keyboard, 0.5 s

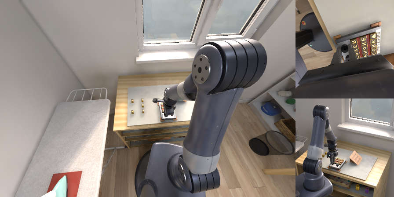R 126 657 332, 0 100 0, -8 0 100, 23. Base. Head 15 55. Camera 724, 0 82 57, 100 0 0

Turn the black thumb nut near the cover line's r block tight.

> s1 e59 x6
